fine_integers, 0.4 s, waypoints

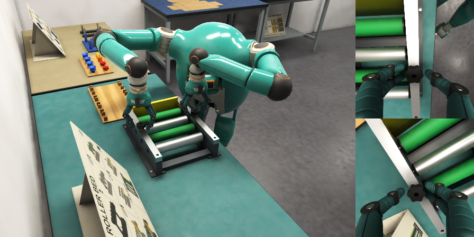R 549 -132 110, 0 0 -100, -35 94 0, 41, tips 0 -30 145, 12 29 146, -12 29 147. L 379 30 109, 0 0 -100, -67 74 -1, 41, tips 0 30 145, 12 -29 146, -12 -29 146. Base. Camera 1360 319 765, -78 -29 -56, -36 93 2
54901,-13234,11030,-5513,30884,-17,4124,0,-2967,14528,1151,2850,14608,-1151,2884,14673,37873,2995,10935,-11215,29334,-79,4104,0,2960,14523,1151,-2852,14633,-1152,-2855,14631,0,0,0

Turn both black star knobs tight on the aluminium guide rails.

54945,-13170,11015,-18388,25413,-92,4129,0,-2977,14523,1152,2820,14605,-1152,2938,14666,37864,3000,10940,-22877,21575,-26,4091,0,2971,14518,1151,-2911,14625,-1151,-2785,14625,10,3,-2
